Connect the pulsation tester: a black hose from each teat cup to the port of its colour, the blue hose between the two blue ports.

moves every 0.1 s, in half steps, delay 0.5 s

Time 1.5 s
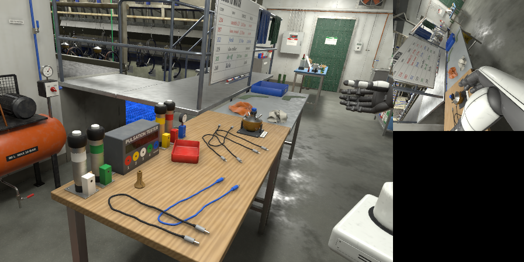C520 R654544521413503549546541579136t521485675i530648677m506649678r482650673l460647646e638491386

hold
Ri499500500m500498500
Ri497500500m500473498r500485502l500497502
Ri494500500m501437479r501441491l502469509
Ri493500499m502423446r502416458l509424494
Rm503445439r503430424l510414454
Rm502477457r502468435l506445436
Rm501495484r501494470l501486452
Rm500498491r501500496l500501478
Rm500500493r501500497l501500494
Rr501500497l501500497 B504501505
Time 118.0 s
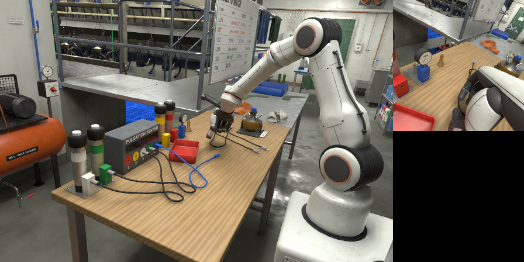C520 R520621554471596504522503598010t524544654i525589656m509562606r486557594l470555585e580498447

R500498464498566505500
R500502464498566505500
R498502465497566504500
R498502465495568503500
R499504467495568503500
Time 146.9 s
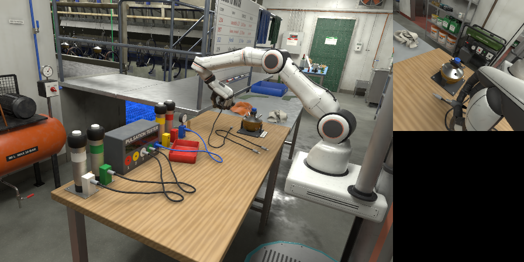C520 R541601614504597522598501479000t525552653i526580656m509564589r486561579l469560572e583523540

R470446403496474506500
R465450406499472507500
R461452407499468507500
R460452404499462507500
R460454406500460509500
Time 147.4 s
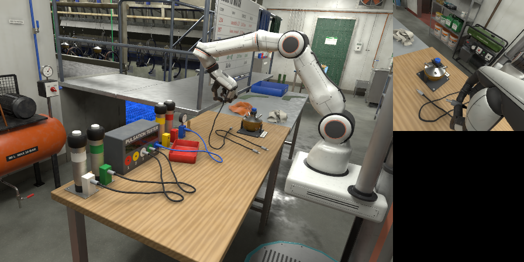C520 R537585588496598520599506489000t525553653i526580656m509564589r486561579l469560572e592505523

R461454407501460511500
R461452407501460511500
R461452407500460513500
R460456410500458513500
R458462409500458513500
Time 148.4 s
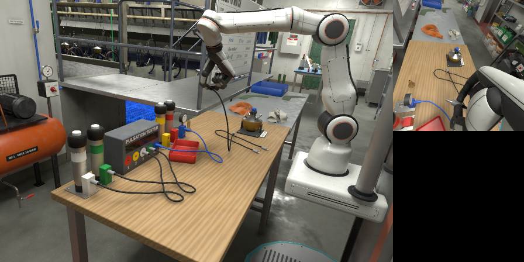C520 R513560537468594510581521555000t525553653i526580656m509564589r486561579l469560572e611490497

R484612522499484494500
R486610525497488495500
R487612527496490497500
R487610527496492497500
R489612526496492497500
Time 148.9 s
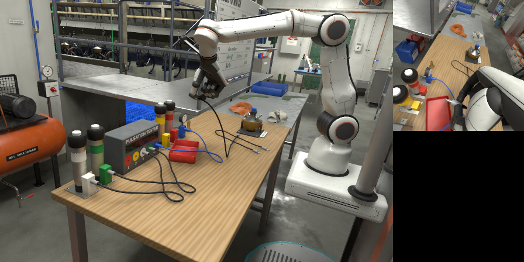C520 R501572523467595501561520577000t525553653i526580656m509564589r486561579l469560572e609491494

R485608528495494498500
R474598532496496500500
R462578535496496502500
R460544532499498503500
R468518525
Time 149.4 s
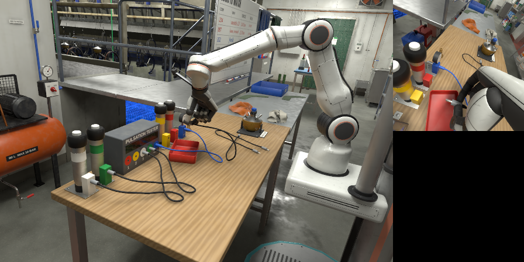C520 R497602528473596495553519583000t525553653i526580656m509564589r486561579l469560572e598496496

R481504516
R496500509501502502500
Rt504525487i506474483
Rt503521490i505478486m500500498r499501498l500500499
Rt503517492i504481489m500501497r499501497l499501498
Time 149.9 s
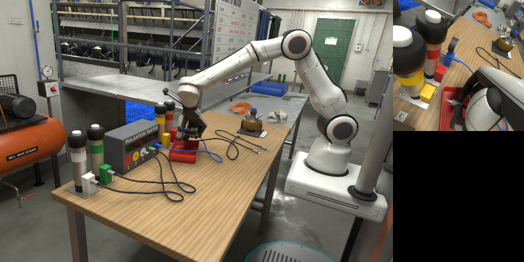C520 R488622535473596491549522584000t525553653i526580656m509564589r486561579l469560572e584505499

Rt502513495i503485492
R504498503t502511496i503487493m500501500r500501499l501500500
Rt502512495m500499502r500500501
hold
hold
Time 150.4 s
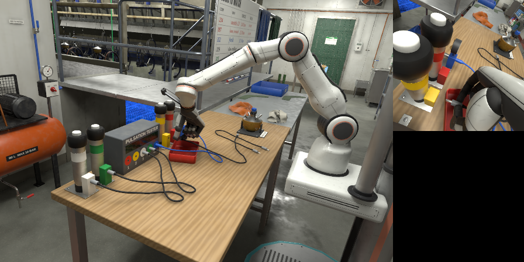C520 R486622536473596491550522584000t524553654i526580656m509564588r486562579l469560571e582506500

hold
R494500505
R486502507m500500501r500500501l501499501
R482504509499500498500
R484502508
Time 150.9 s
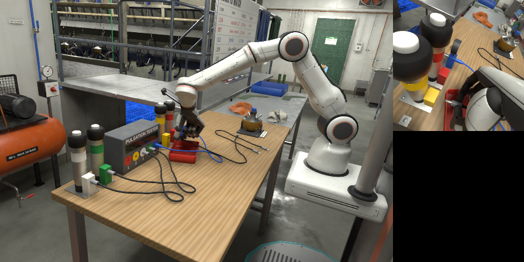C520 R486622536473596492550522584000t524552654i527580657m509564588r486562578l468560571e582506500

R488500506
R493498504
R497498504
R497498504
R497498504
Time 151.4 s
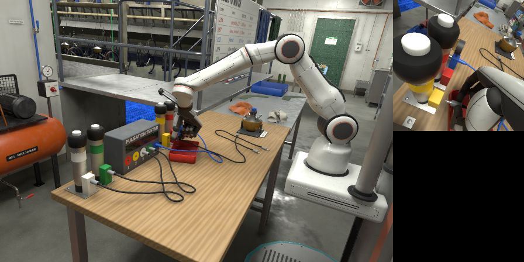C520 R483623538474596491550521584000t524552654i527580657m509564589r486561579l469559572e580509501

hold
R501498502
hold
hold
R496500500
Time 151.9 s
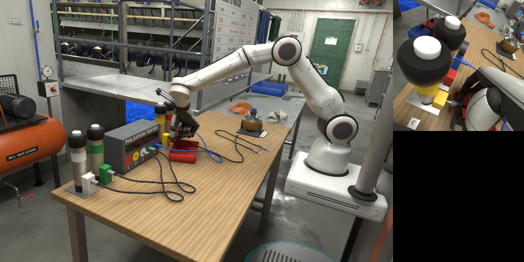C520 R481624539474596491550521584000t524552654i527580657m509564589r486561579l469559572e578510502

R487502502498498501500t504512494
R484500504t504514493i501485491
R483496506t504517492i502483490
R487498505t505520490i504481488
R485498506t506522488i505478486
R481496507t506525486i505476484
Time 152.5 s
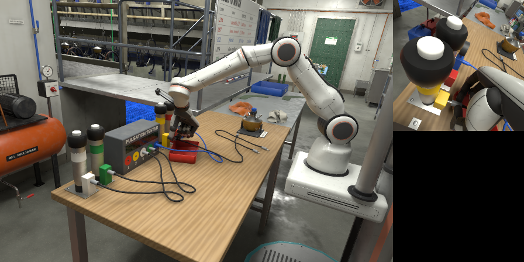C520 R480624539474596491550522584000t524552654i527580656m509564589r486561579l469559572e577511502

R479496507t505527484i506473483
R477496507
R480496506
R480496506
R480496506
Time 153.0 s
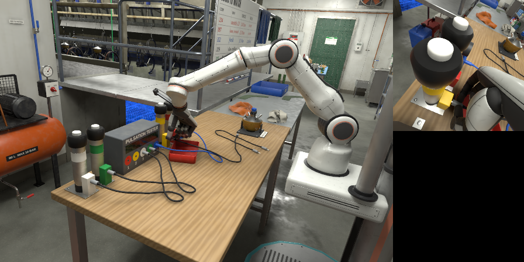C520 R477624539473596490550522584000t523553654i526580656m509564589r486561579l469559572e575513502

hold
hold
hold
R495496503t504513494i503485493
R503498501t501500500i500499500
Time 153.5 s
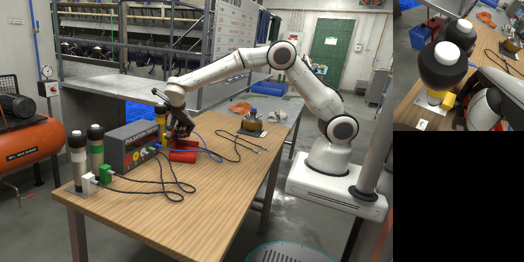C520 R476624540473596491551522583000t520554653i526580656m509564589r486561579l469559572e574515503

R503500501t500499500i500501500
R502500499t500499499i500501499
Rt500499499i500501499
R504498500t500498500i500502500
R513486495502498499500t502493501i499507500m500498506r500497504l501498505
R528472493t503492501i498508500m500497510r500496505l500498504
R552464500502506499500t503495501i499504500m500497511r500497510l501497508
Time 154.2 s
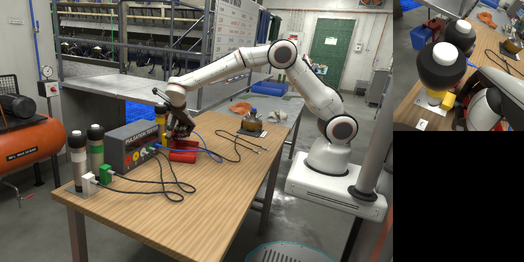C520 R476624540473596491550522584000t520552654i526581657m509564589r486561579l469559572e575514503

R576468513504518498500t502499501m500500509l501499504
R598484533505538497500m500501506r500499505
R609498550505554497500m500500503r500500503l500500502
R612506557504564495500m500500503r500500503
R612504557504566495500r500500503l500500502
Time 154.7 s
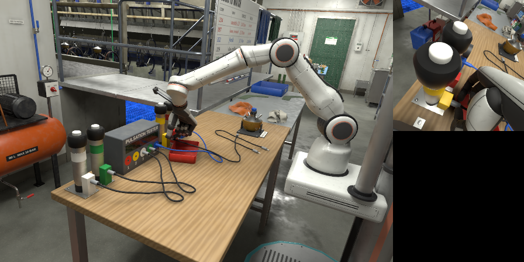C520 R478622539473596491549521585008t522546654i525588656m509562594r486558583l469557575e577511502

R612502557502566495500r500500502l501500502
R614500560501568493500l501500502
R613502561502566490500l501500502
R610506560504562487500l500499502
R610512560503558485500
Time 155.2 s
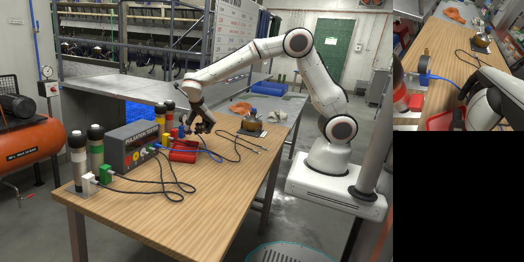C520 R504618549474596505577518561009t524545655i525589656m509561604r486557592l469556581e588503504

R605522560502552483500
R591530554502540483500
R573534546502528486500
R545534531503516492500
R521532519
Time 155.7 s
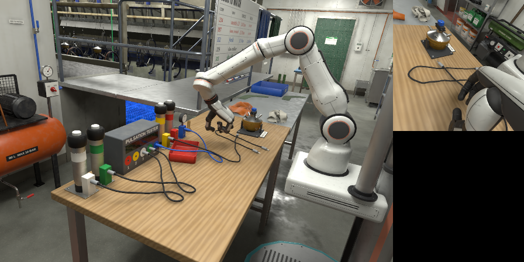C520 R534619565487597520599512507009t524545655i525589656m509561605r486557594l470556584e592501512

R508520507501502497500
hold
hold
hold
hold
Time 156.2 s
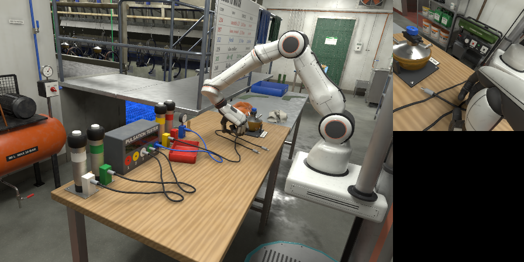C520 R556626578505597523597501476009t524545655i525589656m509561605r486557594l469555585e591505523

hold
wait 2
R505502506500502500500
R511504517
R515508524500504500500
R516510526501504502500
